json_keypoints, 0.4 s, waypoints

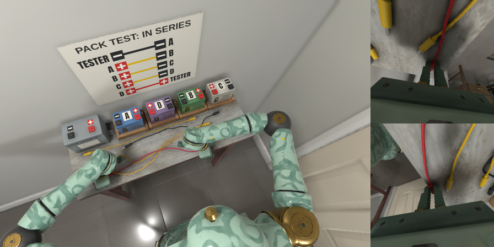R 456 -178 15, -7 -42 -91, 99 -16 0, 11. L 494 319 15, -3 42 -90, -100 -7 0, 11. Base. Camera 255 54 922, 36 -17 -92, -36 -93 4
{"right": {"points": [464.2, -128.1, 123.9, 441.1, -175.5, 15.0, 471.5, -180.5, 15.1]}, "left": {"points": [498.1, 268.3, 123.7, 478.8, 318.0, 15.1, 509.4, 320.3, 15.1]}, "base": [0.0, 0.0, 0.000]}

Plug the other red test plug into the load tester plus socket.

{"right": {"points": [469.4, -132.4, 131.8, 452.6, -175.7, 20.6, 472.8, -179.2, 20.8]}, "left": {"points": [501.3, 272.5, 130.4, 487.8, 317.8, 19.6, 507.7, 319.5, 19.7]}, "base": [-0.1, 0.0, 0.000]}
